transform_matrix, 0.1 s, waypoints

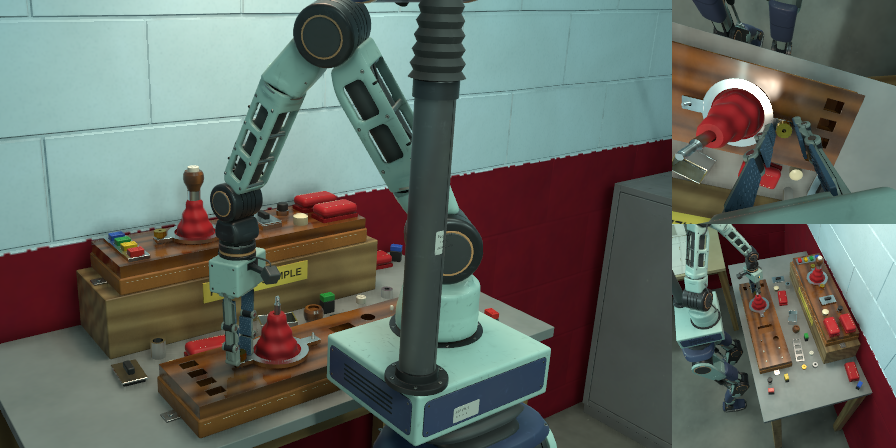R 319 203 97, 0 -1 -100, -50 86 -1, 33. Base. Camera -784 779 751, 77 -55 -32, -57 -82 3
matrix: -0.864 -0.504 0.001 0.319 -0.504 0.864 -0.007 0.203 0.003 -0.007 -1.000 0.097; gripper: 0.033
base: 0.000 0.000 0.000

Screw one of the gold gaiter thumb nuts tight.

matrix: -0.394 -0.919 -0.010 0.316 -0.919 0.395 -0.008 0.202 0.011 0.006 -1.000 0.094
base: 0.000 0.001 0.001
